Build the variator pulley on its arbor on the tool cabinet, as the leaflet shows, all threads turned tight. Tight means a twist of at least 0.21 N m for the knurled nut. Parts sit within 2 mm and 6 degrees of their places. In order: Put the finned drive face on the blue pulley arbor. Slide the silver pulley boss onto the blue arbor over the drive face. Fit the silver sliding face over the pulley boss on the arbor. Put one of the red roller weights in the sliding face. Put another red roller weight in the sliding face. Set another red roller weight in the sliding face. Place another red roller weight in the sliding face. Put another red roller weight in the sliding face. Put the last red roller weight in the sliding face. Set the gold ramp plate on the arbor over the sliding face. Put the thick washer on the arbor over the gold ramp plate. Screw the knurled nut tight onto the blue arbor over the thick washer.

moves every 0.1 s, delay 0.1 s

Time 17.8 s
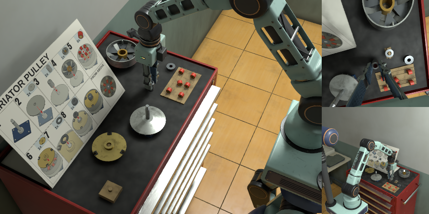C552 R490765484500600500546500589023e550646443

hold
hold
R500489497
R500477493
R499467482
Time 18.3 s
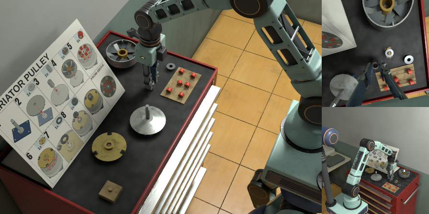C552 R490764484500600500546500589022e551645442

R499463471
R498463462
R498467460
R497469458
R497472457
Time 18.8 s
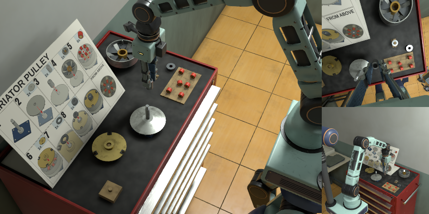C552 R489745468500600501546499589022e560637433

R498478457
R498486462
R498498475
R499507488
R500509496
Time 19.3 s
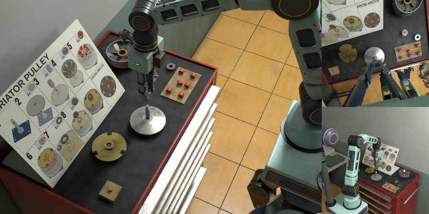C552 R488736448500600501546499589022e566633426

R500506499499500500500
R500504500
hold
R500501500
hold
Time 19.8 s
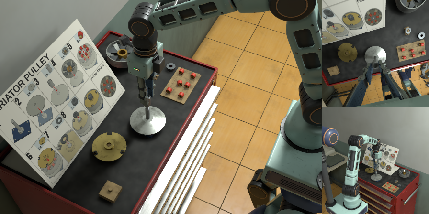C552 R487739447500600500546500589022e565633426

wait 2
R500503500
R500507500
R500510500
R500511500
R500512500
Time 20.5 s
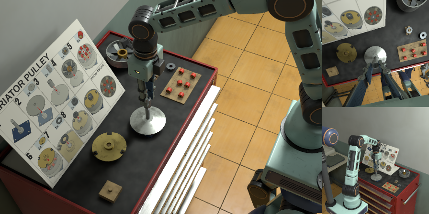C552 R488742447500600500546500589022e564634426

R500513500
R500518500
R500523500
R500522500
R500517500
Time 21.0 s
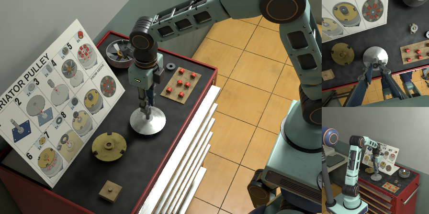C552 R488751447500600500546500589022e560636427

R500512501
R499508501
hold
hold
R500501500500500500511
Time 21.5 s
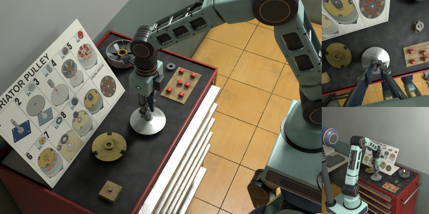C552 R488757447500600500546500589022e558637427

hold
hold
R500500500
hold
hold
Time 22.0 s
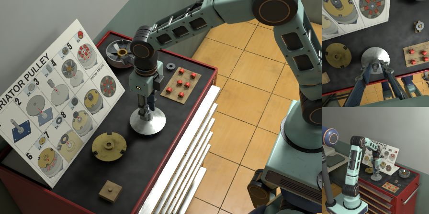C552 R488757447500600500546500589034e558638427

R500489501
R500477502
R499466509
R498463518500500500511
R496475532
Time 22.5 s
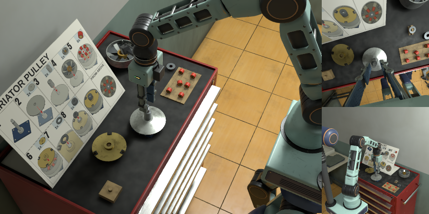C552 R487746450500600500546500589034e561635427

R495492543
R493501549
R491502550
R489502549
R486503547
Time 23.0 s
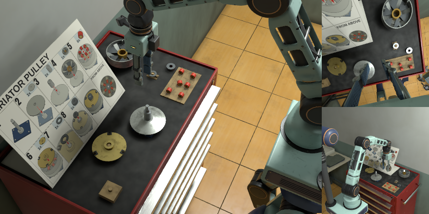C552 R484742474501600499546500589044e557639435

R482503547
R480502545
R479502544501500501500
R477502545
R476502545
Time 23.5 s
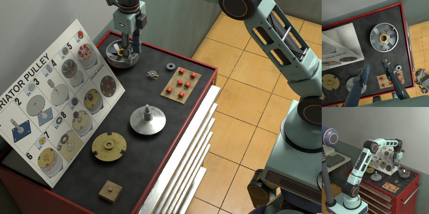C552 R474743499501600499546500589045e545652449

R476503544
R481510536
R486517527
R491517515
R496514506
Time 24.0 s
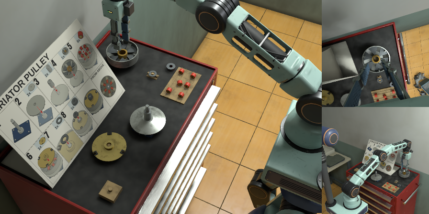C552 R464749518501600499546500589044e535676464

R499509501
R499506500
R499503500
R500502500
R500501500
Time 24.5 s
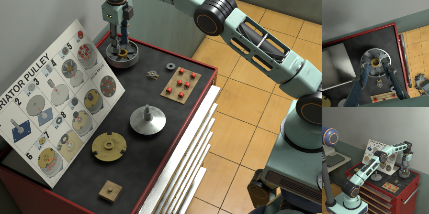C552 R463753518500600500546500589045e534679466

hold
hold
hold
R502507499
R503514499
R502516499
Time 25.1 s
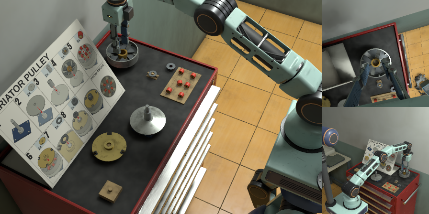C552 R464754518500600500546500589044e534678465

R500514500
R500510500
hold
hold
R500500500500500500480
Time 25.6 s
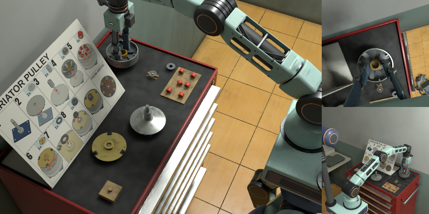C552 R464760518500600500546500589045e534679465

hold
R500500500
hold
hold
hold
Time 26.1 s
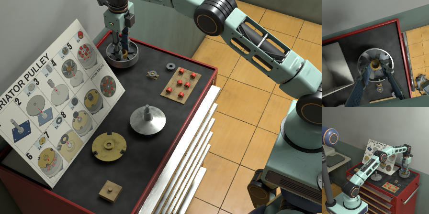C552 R464760518500600500546500589035e534679465

hold
hold
R500493500
R500486500
R500478500
R501472497
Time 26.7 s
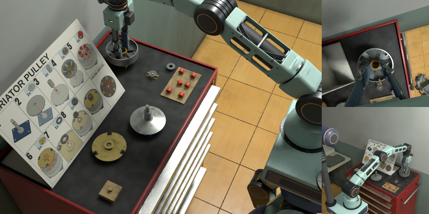C552 R464757518500600500546500589035e534678465

R505467485
R510466471
R514471459
R516479454
R516485452e518462465
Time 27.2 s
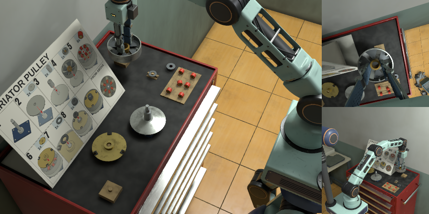C552 R469742504500600500546500589035e540662456

R516486452
R517487451
R517488451
R516489451
R516489451
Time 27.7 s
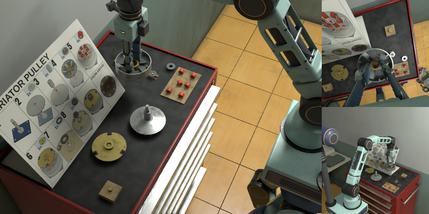C552 R477736478499600500546500589035e552643439

R517491451
R517493451
R515498455
R513503462
R508508475
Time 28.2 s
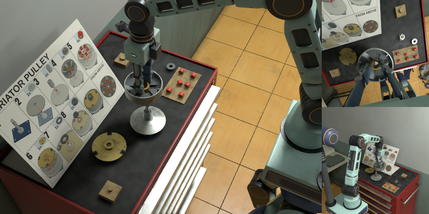C552 R486733452499600501546500589035e565634427

R504510488
R502508496
R501505499
R500502500
R500501500
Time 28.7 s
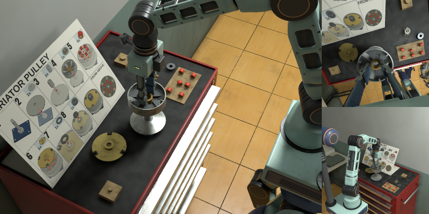C552 R487738447500600500546500589035e566633425

hold
hold
hold
R500503500
R500509500
R500514500
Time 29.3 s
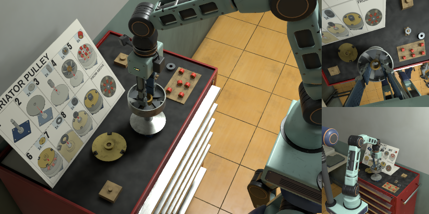C552 R487739447500600500546500589035e566633426

R500515501
R501512500
R501509500
R500506500
R500506500
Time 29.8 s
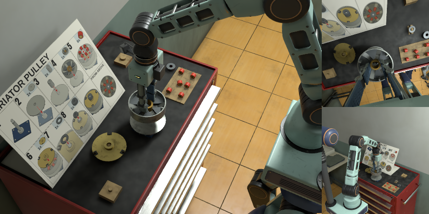C552 R488747447500600500546500589035e563635426

R500510500
R500515500
R500515500
R501512500
R500508500
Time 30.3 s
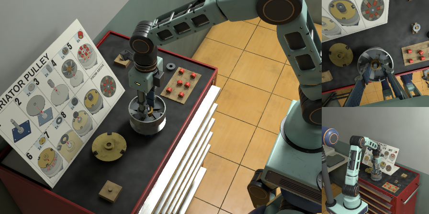C552 R487754447500600500546500589035e560636426

R500505500
R500502500
hold
hold
R500501500500500500510
hold
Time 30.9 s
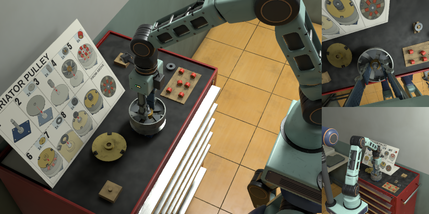C552 R487756447500600500546500589035e558637427

hold
hold
hold
hold
R500489500
R500477500
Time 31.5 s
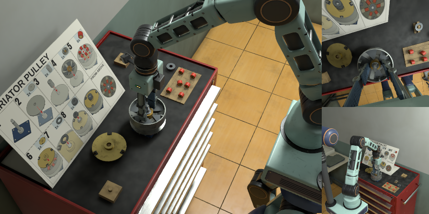C552 R488756447500600500546500589045e558637427

R501472500
R501475501500499500487
R504486505501494502500
R508496509502487505500
R511503511503484506500
